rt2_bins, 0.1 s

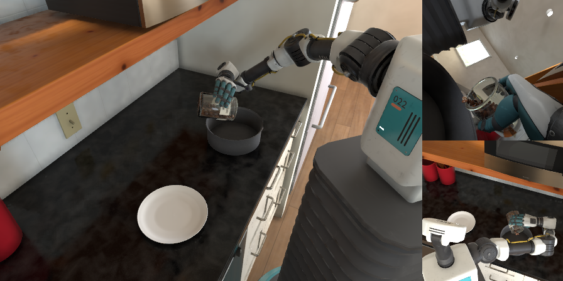R 254 -495 142, 60 63 -50, -8 67 74, 85, tips 17 -3 124, 20 101 126, 4 92 125, -13 92 122, -28 93 108. Camera 544 307 705, -23 -73 -64, -95 31 0

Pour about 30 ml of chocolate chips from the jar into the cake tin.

0 132 127 128 128 128 128 70 128 128 128 128 128 128 128 128 128 128 128 128 128 128 128
